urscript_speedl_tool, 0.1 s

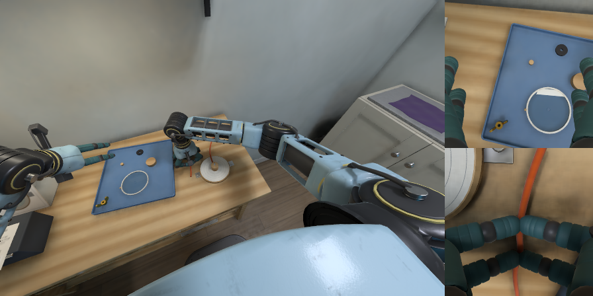R -141 555 335, 0 100 0, -91 0 -42, 0, tips 19 -5 109, 19 8 109, -19 6 109, -19 -6 109. L -417 380 243, -29 76 58, 89 0 45, 112, tips 19 66 131, 19 -66 131, -19 -66 131, -19 66 131. Base. Camera 554, 0 80 60, 100 0 0

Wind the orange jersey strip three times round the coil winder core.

speedl(in_tool([0.115, 0.011, -0.050, 0.00, 0.00, -0.09]), a=5) # right
rq_move(255) # right
set_thumb([0.000, 0.000, 0.000]) # right
set_index([0.000, 0.000, 0.000]) # right
set_middle([0.000, 0.000, 0.000]) # right
set_ring([0.000, 0.000, 0.000]) # right
speedl(in_tool([0.000, 0.000, 0.000, 0.00, 0.00, 0.00]), a=5) # left
rq_move(0) # left
set_thumb([0.000, 0.000, 0.000]) # left
set_index([0.000, 0.000, 0.000]) # left
set_middle([0.000, 0.000, 0.000]) # left
set_ring([0.000, 0.000, 0.000]) # left
set_base([0.000, 0.000, 0.00])
